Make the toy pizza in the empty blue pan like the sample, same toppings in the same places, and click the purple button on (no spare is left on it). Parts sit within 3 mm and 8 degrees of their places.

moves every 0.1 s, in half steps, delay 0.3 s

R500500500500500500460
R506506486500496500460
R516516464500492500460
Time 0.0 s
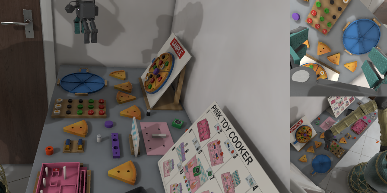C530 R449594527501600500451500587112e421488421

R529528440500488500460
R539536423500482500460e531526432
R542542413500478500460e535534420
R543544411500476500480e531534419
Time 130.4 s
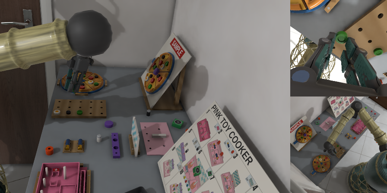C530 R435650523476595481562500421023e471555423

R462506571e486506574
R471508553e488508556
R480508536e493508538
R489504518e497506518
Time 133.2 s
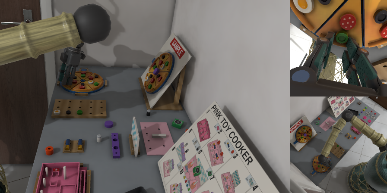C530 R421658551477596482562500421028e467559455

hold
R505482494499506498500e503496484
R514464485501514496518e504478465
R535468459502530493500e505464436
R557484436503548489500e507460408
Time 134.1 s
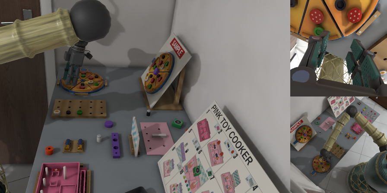C530 R431653540479597490536498407046e468552441

R562500432502568493500e491480406
R559500435503566495500e489484407
R557498436503566497500
R559500435504566499500
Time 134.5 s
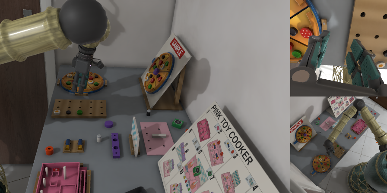C530 R445653525484599501486499401046e468546418

R559500435506566500500e483498405
R561500435507566502500
R564500430508566506500
R563502428509564508500e474516403
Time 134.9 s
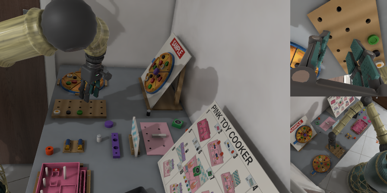C530 R458652510489599512439503421046e465543397

R564506430509560508500e475524407
R561510435509554508500e475528415
R547510450506538505500e481522441
R531512465501524504500
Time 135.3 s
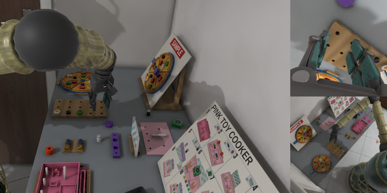C530 R472653494493597524408503460046e460545375

R516506484499512503500
hold
hold
R498500501
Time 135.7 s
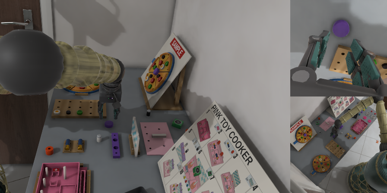C530 R482656484495595529401500485046e456551361

R500504500
R500520500
R502536499
R502532499
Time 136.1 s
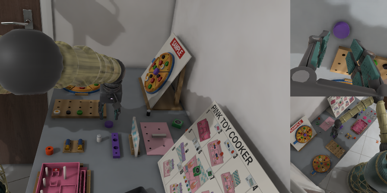C530 R482656484496596529401500486046e456551361

R500520500
hold
hold
R499498503500500500481
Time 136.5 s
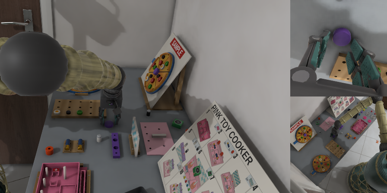C530 R482662483496596529401500486046e457552363

hold
hold
hold
hold
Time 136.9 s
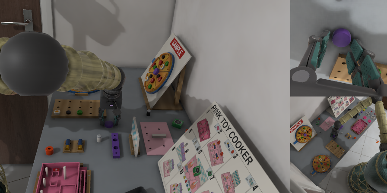C530 R482662484496596529401500486042e457552363

hold
R498476501500500500490
R497452505e489490487
R486442528
R471448555
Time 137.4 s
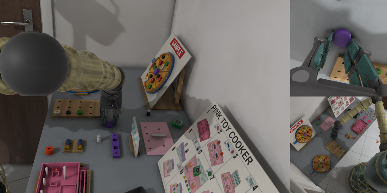C530 R482662484495596529401500486034e457552363

R460466580
R452486593e521466588
R449496598e522472598
R450500600e519474601
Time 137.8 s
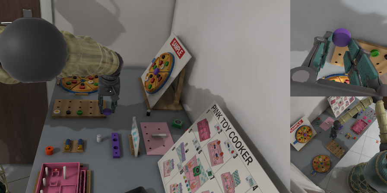C530 R478650492496596529401500486034e457547366

R450500600502500499500e515476602
R449500598e510478604
R449498598e506478605
R449500598e502484606
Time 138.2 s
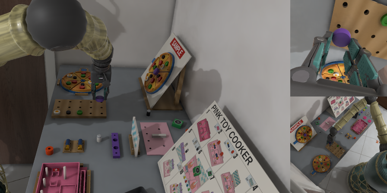C530 R467650513496596528401500486034e461539388

R450500600e498486606
R450500600e493490605
R447500598e491492604
R451502597e486496603
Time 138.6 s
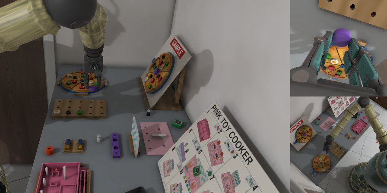C530 R456649535496596529401500486034e463534412

R454502594e485500597
R456506585e484504589
R466508565e486504567
R478508545e490506547
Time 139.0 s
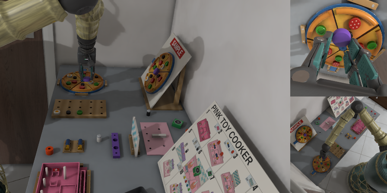C530 R445650557496596529401500486034e460533435

R490504522e496504522
Re500502506
hold
hold
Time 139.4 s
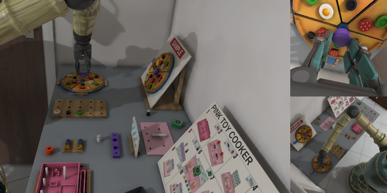C530 R438651570496596529401500486034e457534451

R500510494
R500520487
R501522491
R501518497
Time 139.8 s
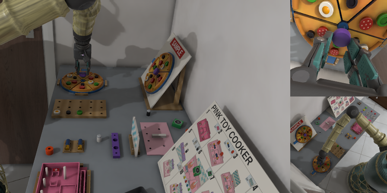C530 R438652570496595529401500486034e457534452

R498514501
R498512501
R500512500
R500512500
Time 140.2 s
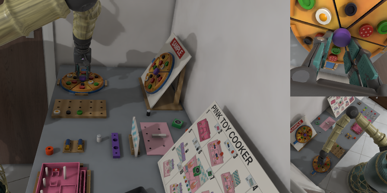C530 R439656569496595529401500486034e458535453

R500512500
R500512500
R500512500
hold
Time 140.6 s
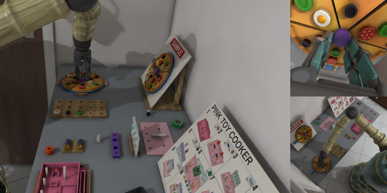C530 R439658569496596529401500486034e458536454

hold
R500504500e503506497
R500498500e503504495
R500496500
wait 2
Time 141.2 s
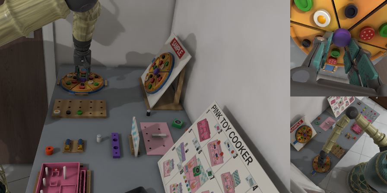C530 R439658569496596529401500486034e458536454

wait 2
R498498501500500500510
R498500501500500500506
R500500500
hold
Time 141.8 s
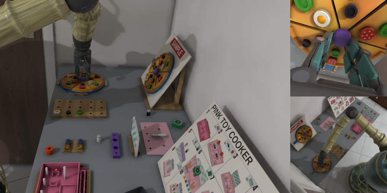C530 R439658569496595529401500486034e458536453

R500496500
R500476500498500501500
R497450499496500499500
R493424492493500498500e486464477
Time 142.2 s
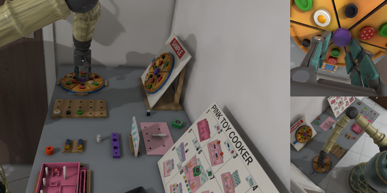C530 R439658569496595529401500486040e458536453

R488410481491500499500e483456467
R477410459489500499500e479448459
R464420440489500497500e476444451
R456438428489500497500
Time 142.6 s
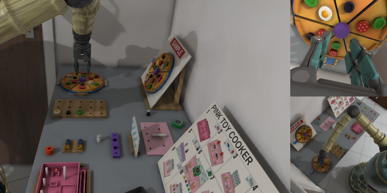C530 R438648568496596527401500486040e456531450

R453456423487500500500
R460470433490500501500
R470478451e489480464
R483490472e497494478
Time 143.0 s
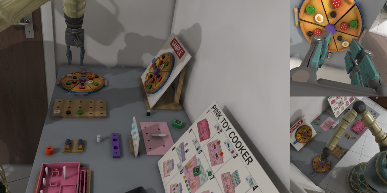C530 R431631556498598520401501486040e451519440

hold
hold
hold
hold
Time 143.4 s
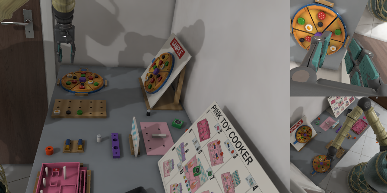C530 R424625545498599516401500486040e448513432

hold
hold
hold
hold
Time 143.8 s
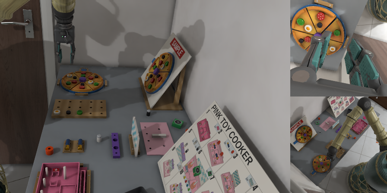C530 R424626545498599515401500486040e448513432

hold
hold
hold
hold
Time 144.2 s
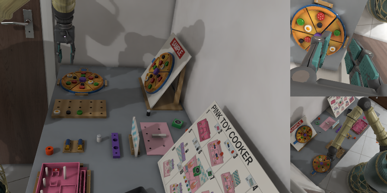C530 R424626545498599515401500486040e448513432

hold
hold
hold
hold
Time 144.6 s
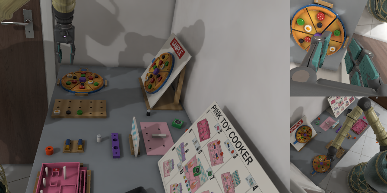C530 R424626545498599515401500486040e448513432

done
